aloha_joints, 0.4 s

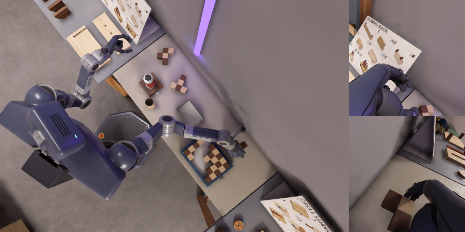R joints 20 49 53 62 -55 -60 54, 433 -677 69, 24 -8 -97, -33 -94 0, 62, tips 15 8 125, 24 85 125, 6 85 125, -10 42 56, -22 42 51. L joints 9 16 -14 122 5 -75 68, 531 130 262, 53 -63 -57, -77 -64 0, 39, tips 15 -20 124, 24 -74 126, 6 -73 125, -10 -40 66, -21 -39 59. Torso joints 609. Base. Camera 264 -341 1457, 8 5 -100, 57 -82 0
[0.156, 0.274, -0.241, 2.133, 0.080, -1.302, 1.188, 0.41, 0.015, -0.020, 0.124, 0.024, -0.074, 0.126, 0.006, -0.073, 0.125, -0.010, -0.040, 0.066, -0.021, -0.039, 0.059, 0.357, 0.857, 0.920, 1.078, -0.967, -1.048, 0.934, 0.65, 0.015, 0.008, 0.125, 0.024, 0.085, 0.125, 0.006, 0.085, 0.125, -0.010, 0.042, 0.056, -0.022, 0.042, 0.051, 0.609, 0.000, 0.000, 0.000]

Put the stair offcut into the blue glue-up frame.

[0.157, 0.275, -0.240, 2.133, 0.082, -1.303, 1.188, 0.41, 0.015, -0.019, 0.124, 0.024, -0.074, 0.126, 0.006, -0.073, 0.125, -0.010, -0.040, 0.065, -0.021, -0.039, 0.058, 0.243, 0.827, 0.955, 1.253, -0.868, -1.108, 0.748, 0.49, 0.016, 0.028, 0.123, 0.023, 0.076, 0.125, 0.006, 0.075, 0.123, -0.011, 0.042, 0.056, -0.021, 0.041, 0.052, 0.609, 0.000, 0.000, 0.000]
